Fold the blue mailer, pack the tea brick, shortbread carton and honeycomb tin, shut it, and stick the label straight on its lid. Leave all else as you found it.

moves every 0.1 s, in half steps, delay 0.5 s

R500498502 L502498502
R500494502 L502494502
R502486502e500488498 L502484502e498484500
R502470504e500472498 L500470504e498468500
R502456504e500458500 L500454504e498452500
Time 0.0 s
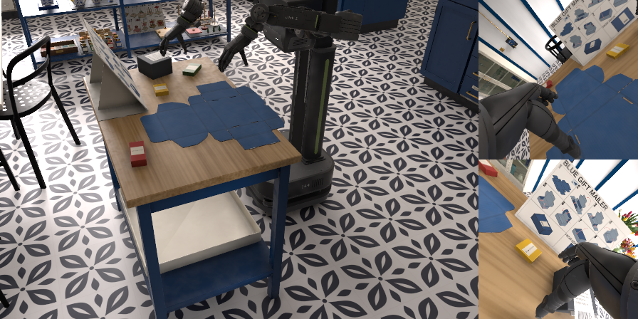C536 R431682696500600500408500461081t513490603i518589604m503590605r489590602l476588586e455623781 L494663620500600500592500539081t513510603i518411604m503410605r489410602l476412586e590627619

R500442504e500450500 L502442504e498444502
R500438502e500446500 L502438502e498442502
R500438502e500446498 L502438502e498442502
R502442502e500448498 L500442502e498442500
R502446502e500448498 L500444504e498444500
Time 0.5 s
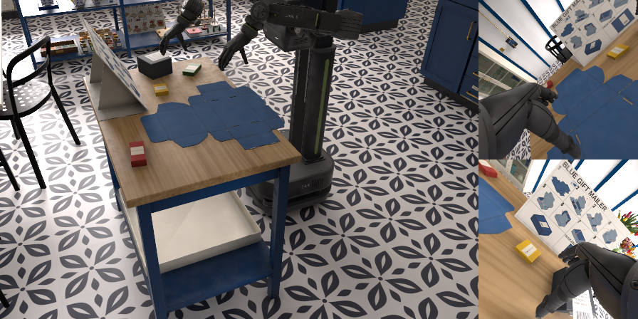C536 R431680696500600500408500461081t513490603i518589604m503590605r489590602l476588586e456621781 L494661620500600500592500539081t513510603i518411604m503410605r489410602l476412586e590625619

R500446504e500448498 L500446504e498444500
R500446504e500448498 L502446504e498446500
R500448504e500450498 L502448504e498446500
R502450502e500452498 L502448504e498448500
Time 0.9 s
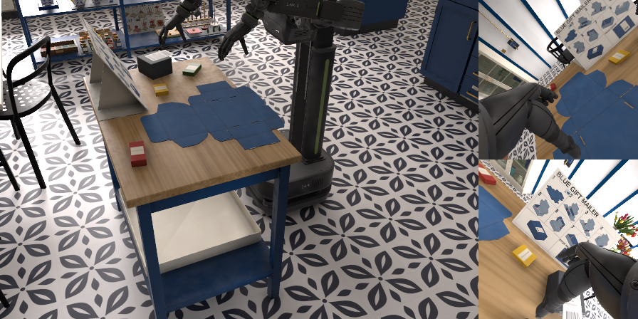C536 R431670696500600500408500461081t513490603i518589604m503590605r489590602l476588586e456612781 L494651620500600500592500539081t513510603i518411604m503410605r489410602l476412586e590616619

R502450502e500452498 L502448502e498448500
R500448502e500452498 L502448502e498446500
R500450504e500450498 L502450502e498446500
R500454504e498452498 L502454504e498448498
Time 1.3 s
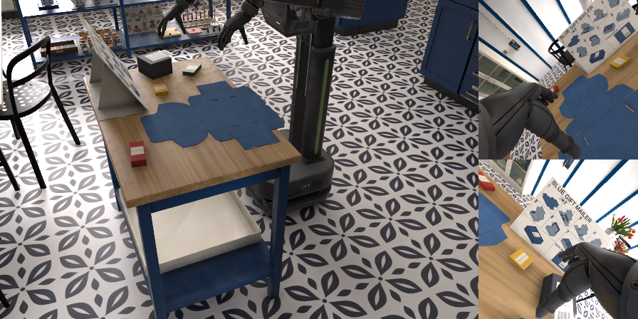C536 R431661696500600500408500461081t513490603i518589604m503590605r489590602l476588586e456603781 L494642620500600500592500539081t513510603i518411604m503410605r489410602l476412586e590607619

R502464504e498458498 L500464504e498456498
L500478504
R502490502
hold
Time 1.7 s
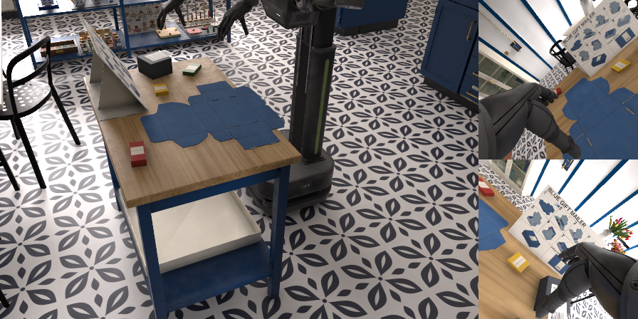C536 R431653696500600500408500461081t513490603i518589604m503590605r489590602l476588586e456595781 L494634620500600500592500539081t513510603i518411604m503410605r489410602l476412586e590598619

R500496502 L502496502
hold
hold
hold
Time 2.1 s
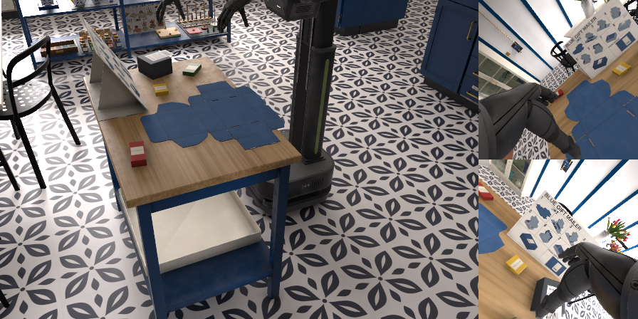C536 R431646696500600500408500461081t513490603i518589604m503590605r489590602l476588586e456588781 L494628621500600500592500539081t513510603i518411604m503410605r489410602l476412586e590591619

R506502501498500496500
R520508496492500487500
R541520485485502472500
R565528474474504455500
R592530465464508436500
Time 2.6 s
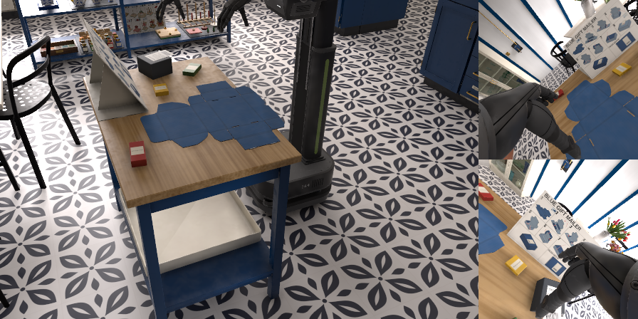C536 R431646696500600500408500461081t513490603i518589604m503590605r489590602l476588586e456587781 L494627620500600500592500539081t513510603i518411604m503410605r489410602l476412586e590591619

R616520456456512417500
R631502450447518398500e483574524
R637472449441526378500
R627436452437536361500
